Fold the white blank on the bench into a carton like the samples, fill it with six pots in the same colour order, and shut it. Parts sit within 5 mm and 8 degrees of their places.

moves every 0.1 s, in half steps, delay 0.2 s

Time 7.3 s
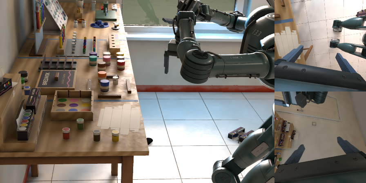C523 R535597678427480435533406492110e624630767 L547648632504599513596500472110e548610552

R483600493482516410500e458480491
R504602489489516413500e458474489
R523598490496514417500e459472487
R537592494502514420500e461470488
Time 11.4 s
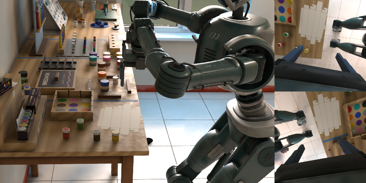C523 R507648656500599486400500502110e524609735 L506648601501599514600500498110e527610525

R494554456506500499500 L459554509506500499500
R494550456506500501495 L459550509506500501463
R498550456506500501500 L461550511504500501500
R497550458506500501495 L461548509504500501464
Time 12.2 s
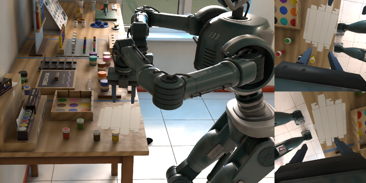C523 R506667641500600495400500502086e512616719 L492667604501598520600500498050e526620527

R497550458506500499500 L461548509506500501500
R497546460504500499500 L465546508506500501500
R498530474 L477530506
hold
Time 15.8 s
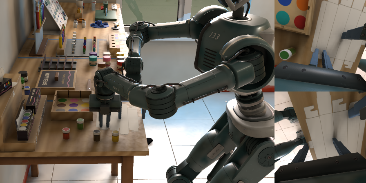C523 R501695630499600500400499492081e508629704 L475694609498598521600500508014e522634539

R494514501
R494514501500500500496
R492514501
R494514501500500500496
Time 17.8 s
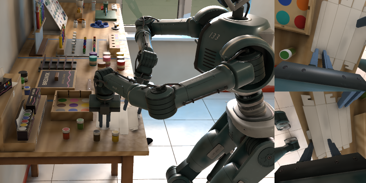C523 R501692639475596485404474496048e515627721 L475694609498598521600500508014e522634539

R496494499
R494492499
R494490499
R490490500
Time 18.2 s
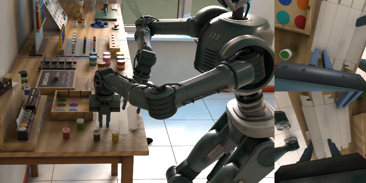C523 R500691639475596485404474496049e514627721 L475694609498598521600500508014e522634539

R488490500
R486494498
R484498499500500498477
R492506499502500486500
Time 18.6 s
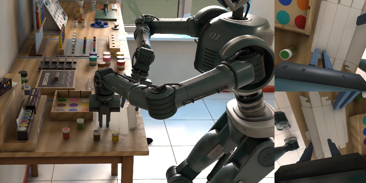C523 R498689639475596485404474496049e514626721 L475694609498598521600500508014e522634539

R498512500506500475467
R502518498507500470500
R502520498509500472480
R504522499508500478500
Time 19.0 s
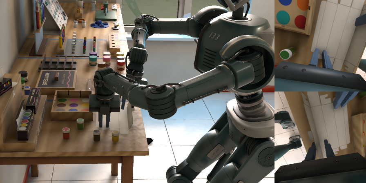C523 R497690639487598488401486495023e513625720 L475694609498598521600500508014e522634539

R504520499506500487500
R502514502503500493500
hold
hold
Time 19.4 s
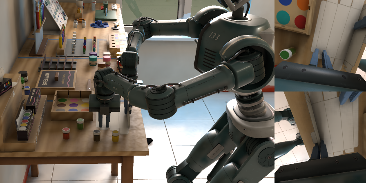C523 R498694639500600493400500495005e512627716 L475694609498598521600500508014e522634539

R500502500500500500495
hold
hold
hold
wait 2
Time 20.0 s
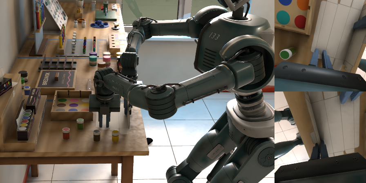C523 R498694639500600493400500495004e512627715 L475694609498598521600500508014e522634539

hold
hold
R500498500501500484500
R498494500503500469500
R498490500501498461500
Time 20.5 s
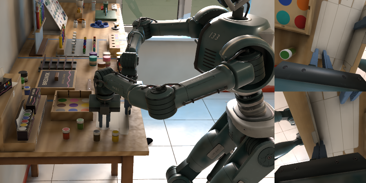C523 R498694639500600493400500495000e512627715 L475694609498598521600500508014e522634539

R496486501501498461500e490498475
R494482499502500465500
R490478500501500473500
R481474497499500496500
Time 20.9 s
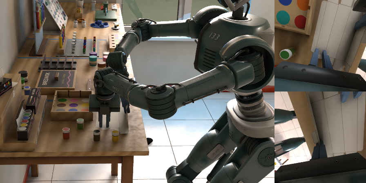C523 R497693639521598494402521495000e510628711 L475694609498598521600500508014e522634539

R471474497499500516500
R463478496497502531500
R459486497498502535500
R461496497499500531500
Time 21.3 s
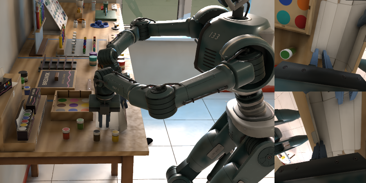C523 R495688639533594495406533495000e509626709 L475694609498598521600500508014e522634539

R463504498500500522500
R469510497499502508500
R475514498499502496500
R481516497499500484500
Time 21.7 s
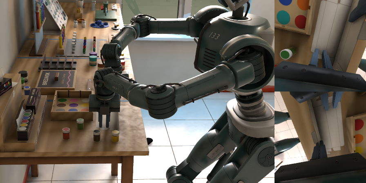C523 R486685638511599494401511494000e509623710 L475694609498598521600500508014e522634539

R486516498500500478500
R492510499501500482500
R498506498
hold
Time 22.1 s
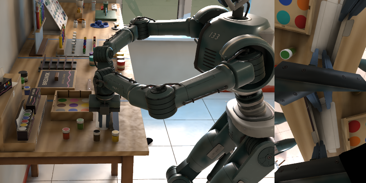C523 R482688638520598494402519495000e508625706 L475694609498598521600500508014e522634539

hold
hold
hold
hold
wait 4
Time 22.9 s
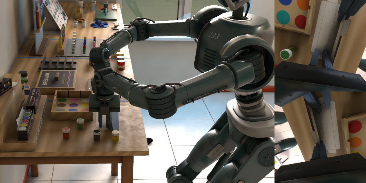C523 R482688638523597494403523495000e507626705 L475694609498598521600500508014e522634539

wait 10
R502502500500500502500
R514494500500500514500e506484523
R529484501500500526500
R543486503499500531500
R545494502499500527500 L500506500500500500516
R543504503501500516500 L501484506500504500500
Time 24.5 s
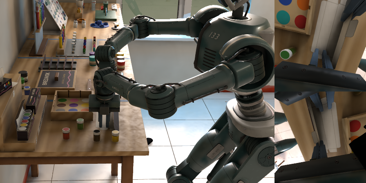C523 R483687638516599494401516495000e508623709 L475694609498598521600500508014e522634539

R537512502 L503460516500508500532
R531522503 L504446522500506500500
R527528501500500498500 L503454518498502500524
R520534501500500488500 L502470512e493476505
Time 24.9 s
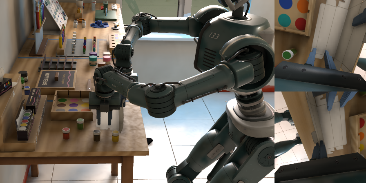C523 R493686638500600493400500495000e511622715 L475691610499598521600500505032e521632540

R512534500502500477500 L501484508e495486505
R504522501503500471500 Le498496502
R500508500501500469500 L500498502
R500500500500500467500
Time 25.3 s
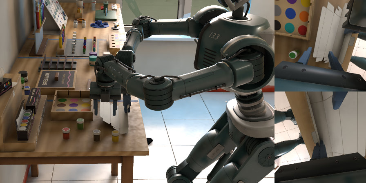C523 R497693639508599493400508495000e511626714 L476683613499598520600501504056e520628542

R502500500501500469500 L500500500
R500500498501498482500
hold
R500502500500500500500
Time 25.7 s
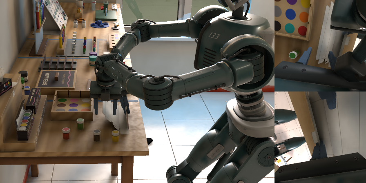C523 R497694639530595494405530495000e510629710 L476683613499598520600500505056e520628542

hold
hold
hold
hold
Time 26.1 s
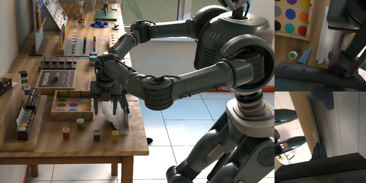C523 R497694639533594494406533495000e509629709 L476683613499598521600500505056e520628542

hold
hold
R500502500499500508500e499488504 L505502503
R500502500499498518500e502486514 L511502506500498500500
R502502500500498522500 L514502508
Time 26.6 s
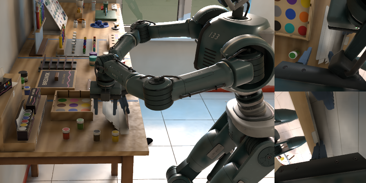C523 R497694639532594494405532495000e509629709 L476683613499598521600500505056e520628542

R502502502500498522500 L515498505502498498488
R500502502499500527500 L529482503501498484500
R500502502499500531500 L545466500501500473480
R500500500500500522500 L546480498
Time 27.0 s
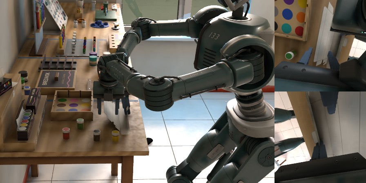C523 R498694639519598494402518494000e510627712 L478683615499598521600500506052e520628541

L537508492500500498483
L530534485499500508500
L523546482500500512487
L519558480506500513500
